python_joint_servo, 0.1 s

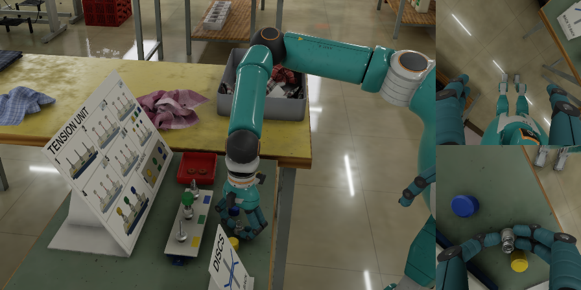R joints 102 87 -93 106 93 -65 -61, 482 -347 3, 0 0 -100, -21 98 0, 18, tips 0 -19 129, 12 15 130, -12 17 130. L joints 133 56 -71 104 -65 99 -9, 435 63 284, 0 0 -100, 0 -100 0, 126, tips 0 75 145, 12 -74 147, -12 -74 147. Torso joints 383. Camera 1033 243 734, -54 -66 -52, -77 63 0
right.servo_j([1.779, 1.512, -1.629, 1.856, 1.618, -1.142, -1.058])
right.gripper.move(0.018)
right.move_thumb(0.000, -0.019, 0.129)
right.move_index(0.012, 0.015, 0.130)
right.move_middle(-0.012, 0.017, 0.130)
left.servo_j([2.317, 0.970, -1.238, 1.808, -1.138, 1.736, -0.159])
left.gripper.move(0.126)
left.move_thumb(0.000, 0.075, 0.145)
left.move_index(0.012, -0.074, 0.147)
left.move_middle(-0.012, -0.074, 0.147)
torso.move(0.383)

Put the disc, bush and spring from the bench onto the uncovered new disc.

right.servo_j([1.804, 1.531, -1.609, 1.866, 1.640, -1.181, -1.066])
right.gripper.move(0.003)
right.move_thumb(0.000, -0.015, 0.127)
right.move_index(0.012, 0.011, 0.129)
right.move_middle(-0.012, 0.012, 0.128)
